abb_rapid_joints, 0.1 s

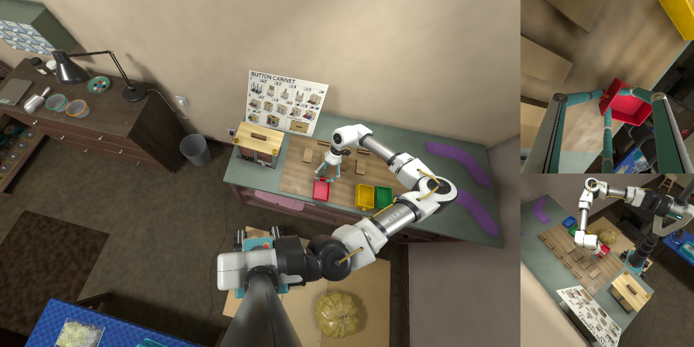R joints 107 72 -123 96 -77 83 37, 410 -380 41, -30 9 -95, -91 28 31, 32, tips 0 -16 200, 21 14 200, -21 14 200. Torso joints 330. Base. Camera 96 -15 1030, 35 -3 -94, -9 -100 0
MoveAbsJ [106.6,71.7,-123.0,95.7,-77.0,83.3,36.7], vmax, fine, tool0;
g_MoveTo 31.6;
Set_thumb [0.0,-15.8,200.4];
Set_index [21.4,13.6,199.5];
Set_middle [-21.5,13.7,200.3];
Set_torso [329.9];
Set_base [0.0,0.0,0.0];

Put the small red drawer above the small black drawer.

MoveAbsJ [109.2,72.7,-121.4,98.2,-77.1,86.4,36.3], vmax, fine, tool0;
g_MoveTo 17.1;
Set_thumb [0.0,-2.9,196.3];
Set_index [21.2,4.9,198.5];
Set_middle [-20.6,4.5,199.0];
